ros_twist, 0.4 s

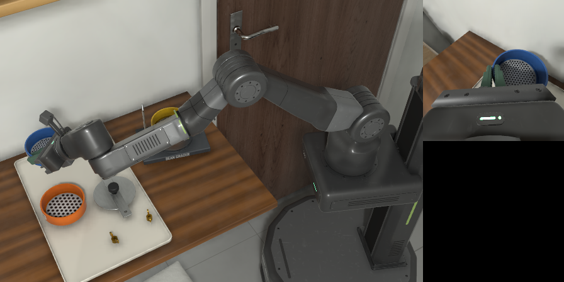R 925 48 106, 73 -35 -58, -43 -90 0, 6. Base. Camera 596 1022 1140, -8 -68 -73, -99 13 -1

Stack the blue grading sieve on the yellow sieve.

twist: {linear: {x: -0.192, y: -0.043, z: 0.120}, angular: {x: 0.00, y: 0.01, z: -0.15}}
gripper: {position: 0.000}
cmd_vel: {linear: {x: 0.000, y: 0.000}, angular: {z: 0.000}}
